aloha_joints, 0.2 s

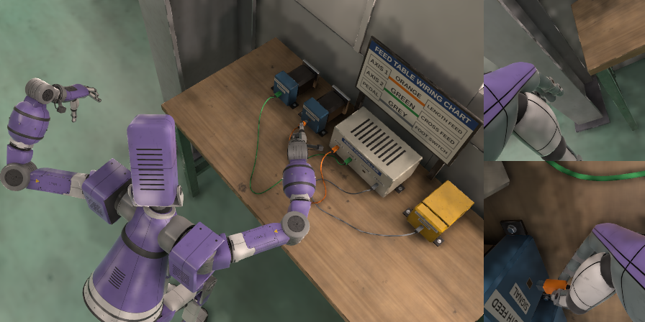R joints 114 37 -80 75 -106 39 8, 771 -122 48, 85 52 -1, -1 -1 -100, 3, tips 16 34 124, 16 58 125, 7 45 62, -10 43 56. L joints 117 127 -43 110 116 -89 -6, 248 497 222, 0 0 -100, -100 0 0, 96, tips 15 12 123, 21 -106 124, 4 -106 125, -13 -107 122. Torso joints 291. Base. Camera -192 -575 1565, 39 31 -86, 61 -79 -1
[2.048, 2.220, -0.757, 1.925, 2.031, -1.548, -0.113, 1.00, 0.015, 0.012, 0.123, 0.021, -0.106, 0.124, 0.004, -0.106, 0.125, -0.013, -0.107, 0.122, 1.996, 0.654, -1.393, 1.311, -1.844, 0.688, 0.146, 0.03, 0.016, 0.034, 0.124, 0.016, 0.058, 0.125, 0.007, 0.045, 0.062, -0.010, 0.043, 0.056, 0.291, 0.000, 0.000, 0.000]

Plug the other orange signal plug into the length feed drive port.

[2.047, 2.220, -0.757, 1.926, 2.031, -1.548, -0.113, 1.00, 0.015, 0.012, 0.123, 0.021, -0.106, 0.124, 0.004, -0.106, 0.125, -0.013, -0.107, 0.122, 2.008, 0.635, -1.388, 1.267, -1.800, 0.722, 0.115, 0.00, 0.017, 0.041, 0.122, 0.017, 0.050, 0.122, 0.007, 0.045, 0.062, -0.010, 0.043, 0.056, 0.291, 0.000, 0.000, 0.000]
